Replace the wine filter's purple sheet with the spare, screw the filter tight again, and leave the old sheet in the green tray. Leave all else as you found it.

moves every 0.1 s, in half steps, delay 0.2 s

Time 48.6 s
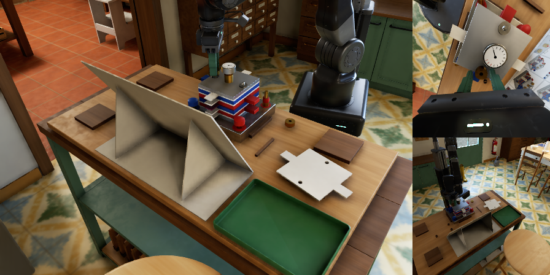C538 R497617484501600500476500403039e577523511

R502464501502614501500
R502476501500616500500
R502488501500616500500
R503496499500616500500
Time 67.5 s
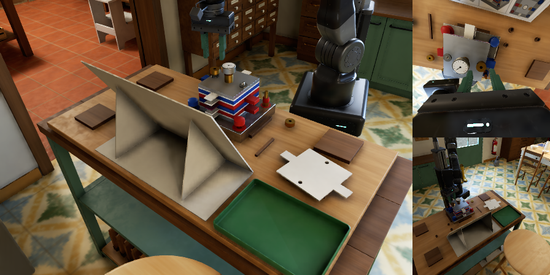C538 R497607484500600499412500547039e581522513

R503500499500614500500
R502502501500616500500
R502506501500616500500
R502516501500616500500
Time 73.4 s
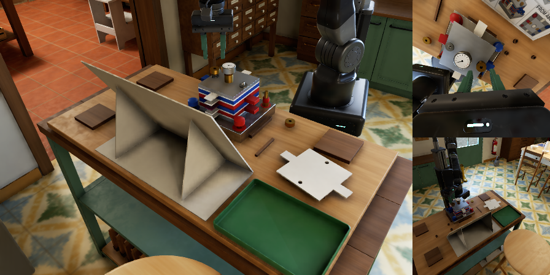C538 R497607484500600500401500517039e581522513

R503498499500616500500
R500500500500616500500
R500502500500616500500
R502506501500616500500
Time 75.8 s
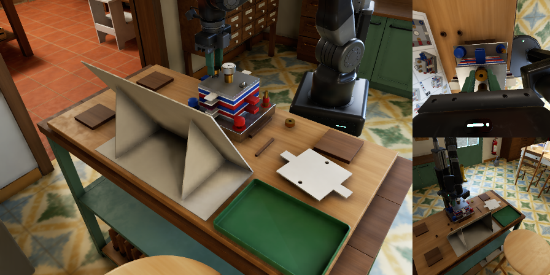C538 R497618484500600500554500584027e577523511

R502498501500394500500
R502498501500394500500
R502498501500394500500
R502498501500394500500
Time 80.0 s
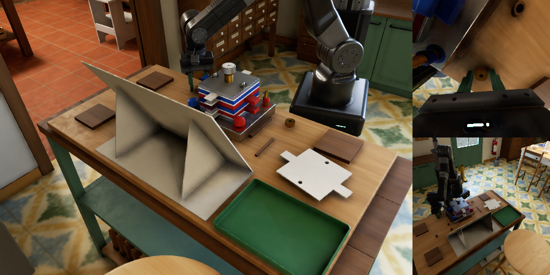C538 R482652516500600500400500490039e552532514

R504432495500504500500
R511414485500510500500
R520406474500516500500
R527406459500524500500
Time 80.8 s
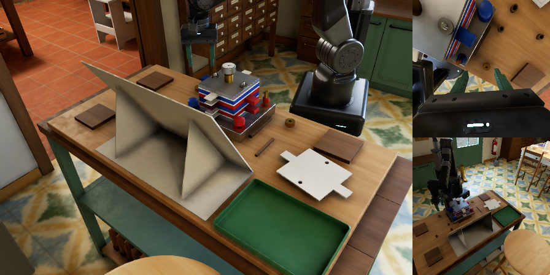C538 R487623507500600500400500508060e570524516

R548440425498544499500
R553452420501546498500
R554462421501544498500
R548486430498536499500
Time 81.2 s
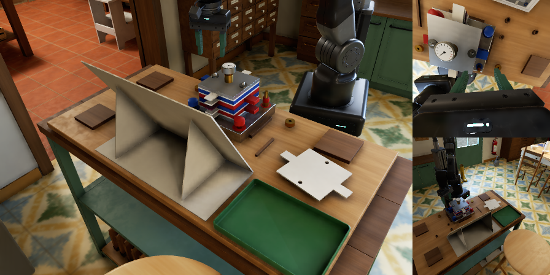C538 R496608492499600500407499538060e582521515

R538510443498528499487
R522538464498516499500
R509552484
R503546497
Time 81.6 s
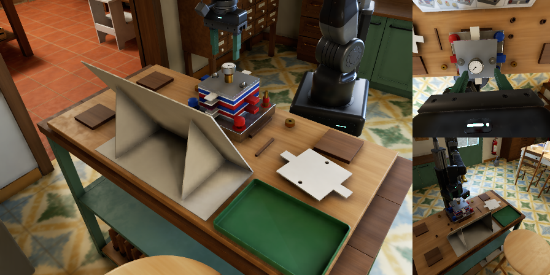C538 R506604478500600500421500562060e587520514

R502530501500500500496
R502514501
R502506501500500500497
hold
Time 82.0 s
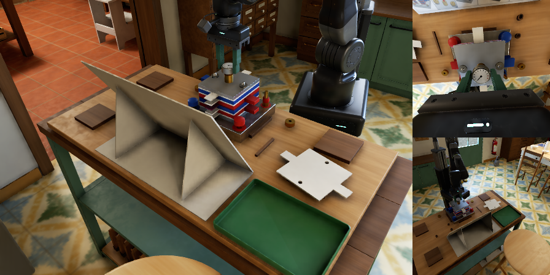C538 R507613475500600500423500564043e585521512

R502500501500500500490
R502500501500500500490
R502500501500500500490
hold
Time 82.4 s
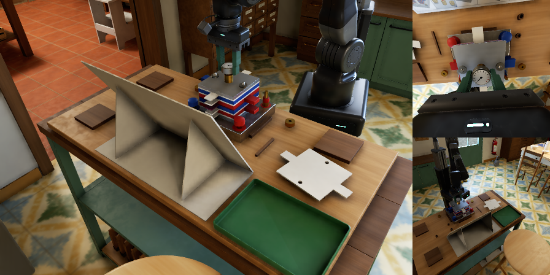C538 R507614475500600500423500564041e585521512

hold
R502488501
R502474501
R503452499
R511440496
R534442482
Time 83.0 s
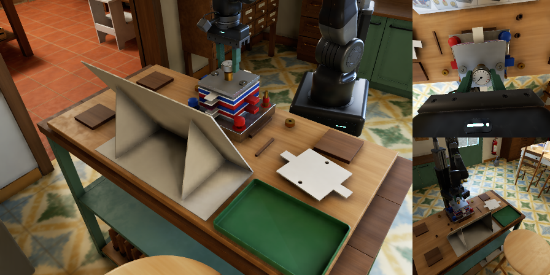C538 R507611475500600500423500564040e585521513

R561460470
R582480457
R596496451
R601508448
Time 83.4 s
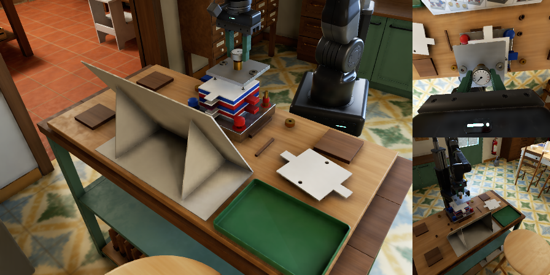C538 R516602471500600500423500564040e591520516

R601516448
R599522450
R597528449
R596532451
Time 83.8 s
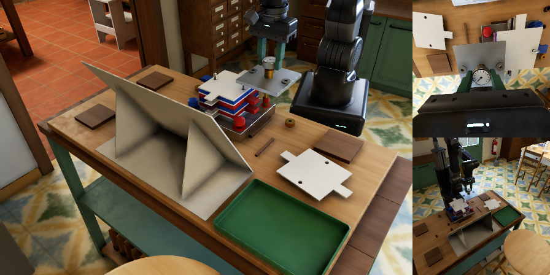C538 R537605459499600500423499564040e599519521

R595536452
R593538452
R592544451
R588550454
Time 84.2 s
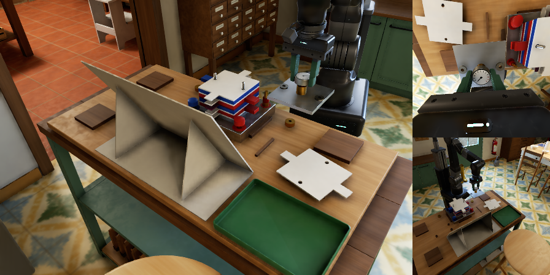C538 R557613449499600500423499564040e601519522

R585556456
R577562460
R565566467
R539562480
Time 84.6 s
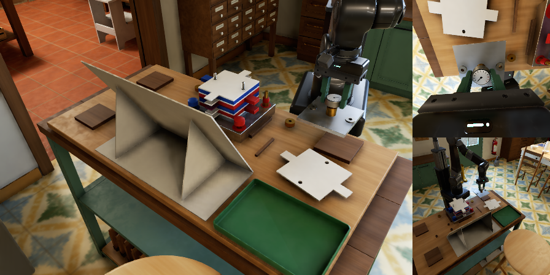C538 R575624439499600500423500564040e602519515

R517552492
R503536499
R499524502500500500520
R499512502
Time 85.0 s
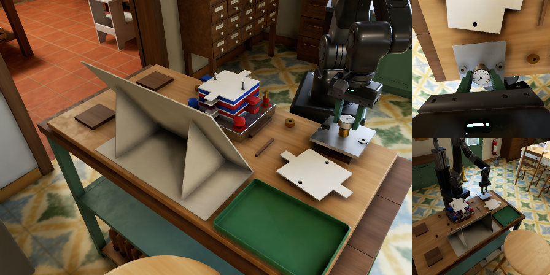C538 R582637434500600500423500564040e602521505

hold
hold
hold
hold
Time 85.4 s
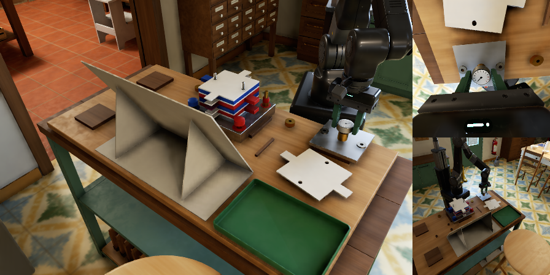C538 R582640435500600500423500564055e602521502

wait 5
R497500501
hold
hold
hold
R502488501
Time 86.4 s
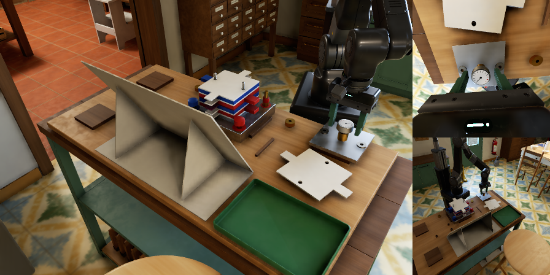C538 R582640435500600500423500564060e602521502

R501476503500500500486
R498458504500502500500
R491446505500508500500
R469442515500526500500
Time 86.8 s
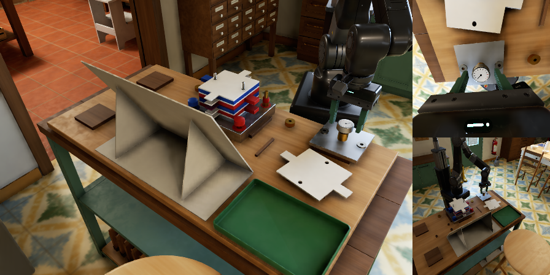C538 R582636435500600500423500564060e602521504

R443448525500544500500
R423458536500560500500
R414466541500570500500
R409474543500574500500
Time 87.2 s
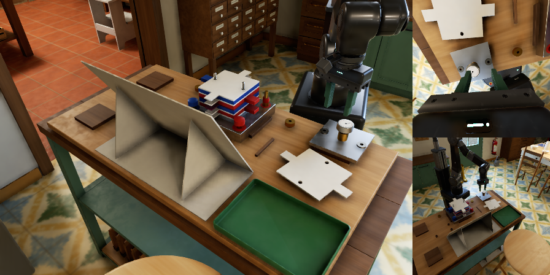C538 R574625439500600500440500580046e601519512

R406480544502576501500
R405484543501574503500
R406486544501574503500
R406488544500574500500
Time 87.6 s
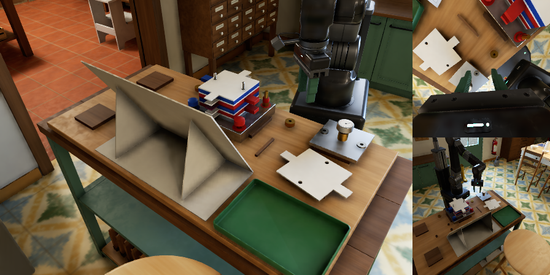C538 R554620448501600500491500600046e600519517

R405492543500572500500
R407500542502566501500
R415508539501558503500
R436526531501538503500
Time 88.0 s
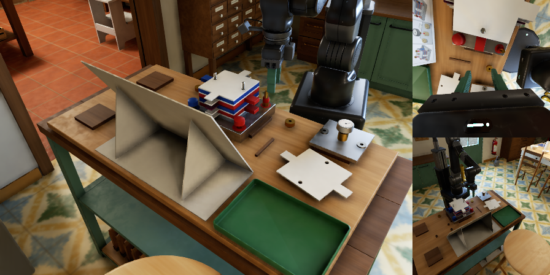C538 R534617457501600499543500590046e596519515

R461542520501520503500
R483556508
R497562503
R500550500
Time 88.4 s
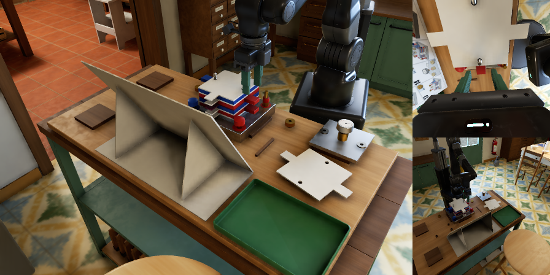C538 R522624463500600500564500577046e589520511

R500530500500500500460
R502512501500500500460
R502504501500500500460
hold
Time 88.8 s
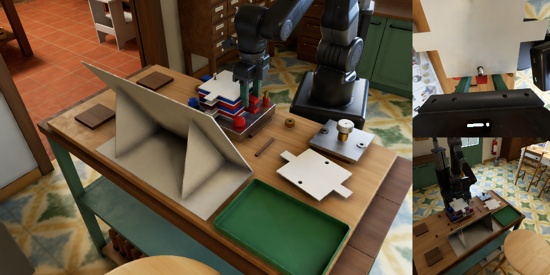C538 R522633463500600500564500577046e585522506

R502498501500500500471
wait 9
R503498499
hold
hold
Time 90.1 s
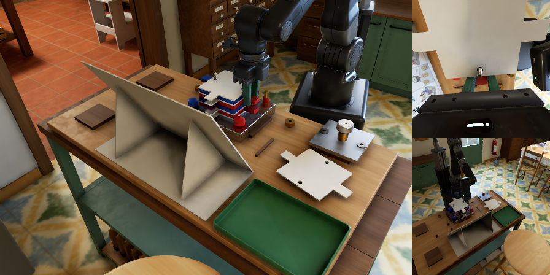C538 R522633463500600500564500577025e585522506

hold
R502490501
R502478501
R502460501
R502448501
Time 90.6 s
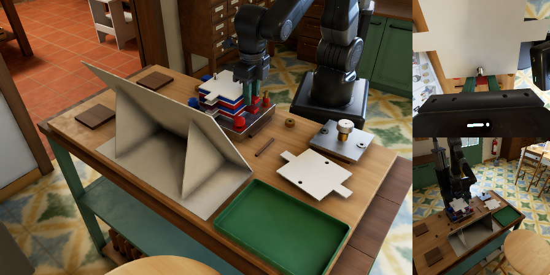C538 R522632463500600500564500577025e585522506

R502440501
R502442501
R500454500
R500470500
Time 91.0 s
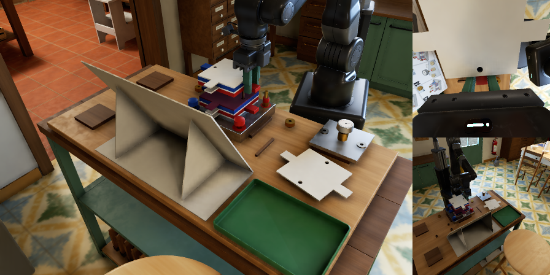C538 R522621463500600500564500577025e589521510

hold
hold
R501498503
hold
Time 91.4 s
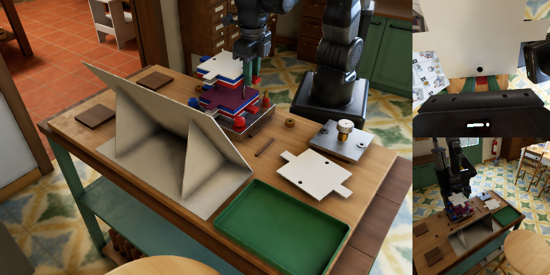C538 R522616463500600500564500577025e591520512

hold
R502498501501500503500
R498496504
R491494511
R475490522
R460488537
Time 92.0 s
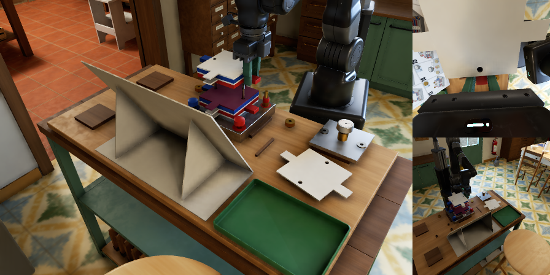C538 R522616463500600500564500577025e591520513

R443488549
R431492562
R424496567
R421500570
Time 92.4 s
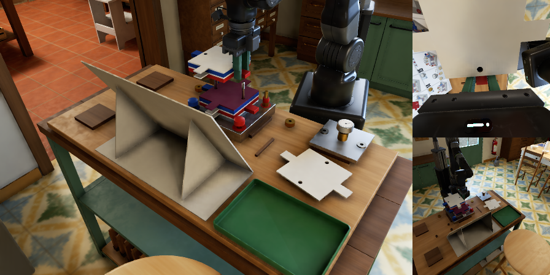C538 R514615470500600500563500577025e588520513

R421506570
R423512571
R424516569
R424520569
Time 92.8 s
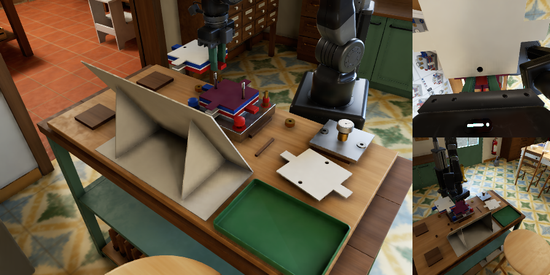C538 R497615485500600499564500577025e579522512

R424526567
R425532565
R428538564
R431544563
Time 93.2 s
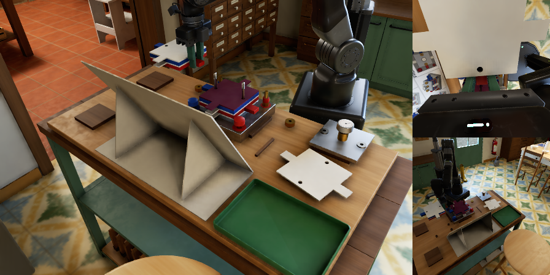C538 R481620500500600499563500577025e566526513

R432550560
R436556557
R444562552
R454566541
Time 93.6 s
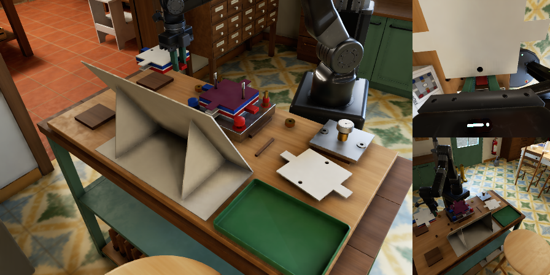C538 R465630513500600500563500577025e550533515

R469562526
R486554511
R499538502
R503526499
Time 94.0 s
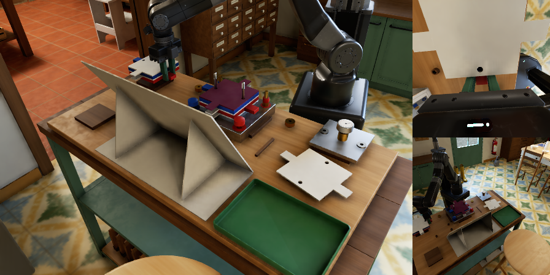C538 R456642522500600500564500577025e537541517

R502516501500500500521
R502506501
hold
hold
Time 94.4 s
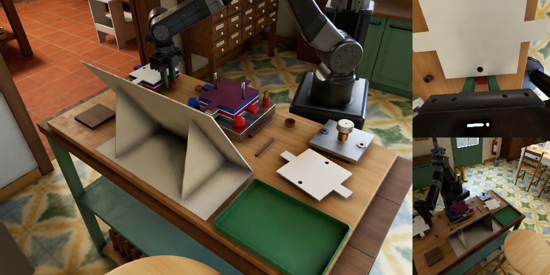C538 R455651523500600500564500577025e534544517

hold
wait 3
R502488501
R502474501
R503452499
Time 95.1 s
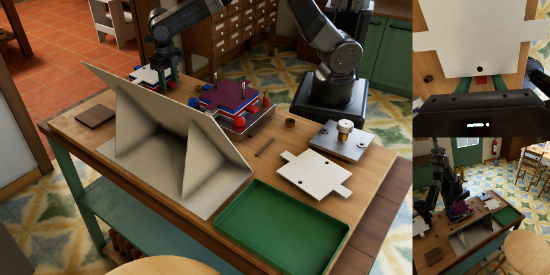C538 R455651523500600500564500577046e534544517

R505436498500498500500
R519432491500488500500
R536436483500472500500
R563446471500454500500
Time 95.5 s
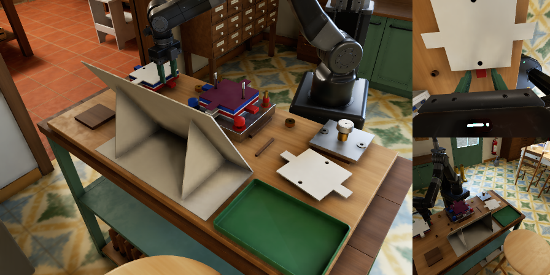C538 R455642523500600500563500578046e538541517

R583456460500438500500
R594466456500430500500
R596472455500430500500
R599476454500430500500
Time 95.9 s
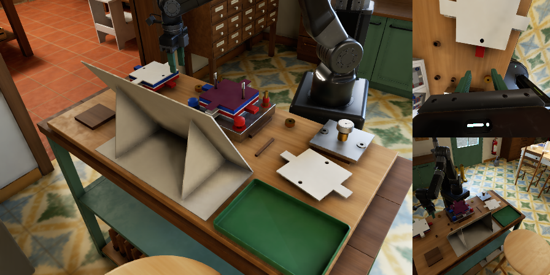C538 R467630517500600500536500593046e551532516

R599478454500430500500
R599482454501430498500
R599484454501430498500
R599488454501432498500
